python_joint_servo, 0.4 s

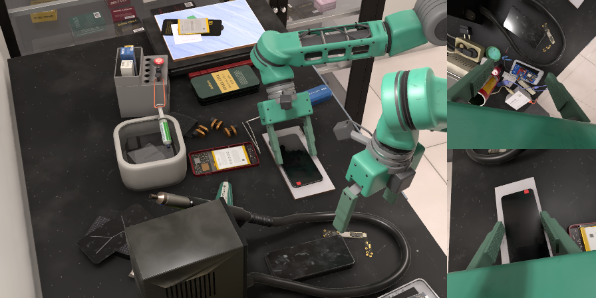R joints 33 -45 55 75 82 -118 116, 325 -253 781, 22 65 -72, 95 -32 0, 71. L joints -20 -16 86 45 128 141 -127, 467 54 1002, 7 -8 -99, -100 4 -7, 104. Torso joints 312. Base. Camera 1037 434 1807, -42 -56 -71, -79 61 -2
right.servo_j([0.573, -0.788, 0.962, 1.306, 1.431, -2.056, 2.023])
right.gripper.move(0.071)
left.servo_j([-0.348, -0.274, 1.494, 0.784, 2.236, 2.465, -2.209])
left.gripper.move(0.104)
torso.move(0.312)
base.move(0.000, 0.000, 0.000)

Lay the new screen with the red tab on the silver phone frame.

right.servo_j([0.573, -0.787, 0.960, 1.305, 1.428, -2.053, 2.020])
right.gripper.move(0.086)
left.servo_j([-0.347, -0.275, 1.495, 0.784, 2.236, 2.465, -2.209])
